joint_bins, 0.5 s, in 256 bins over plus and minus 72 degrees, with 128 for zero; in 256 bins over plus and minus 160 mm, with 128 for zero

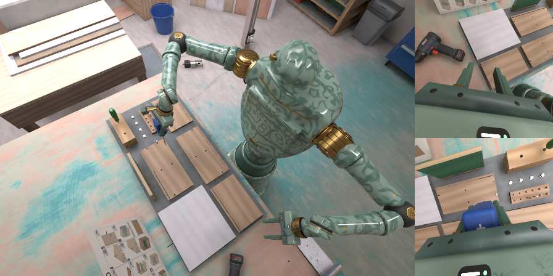R joints 102 62 -98 114 102 -91 86, 499 -303 254, 34 -3 -94, -9 -100 1, 42. L joints -31 81 32 131 101 -60 10, 407 323 246, 49 -41 -77, -64 -77 1, 45. Torso joints 369. Base. Camera 665 216 1183, -30 -33 -89, -78 62 4

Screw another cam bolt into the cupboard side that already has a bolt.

125 88 126 113 126 125 156 73 128 128 127 128 127 129 128 103 129 128 128 128
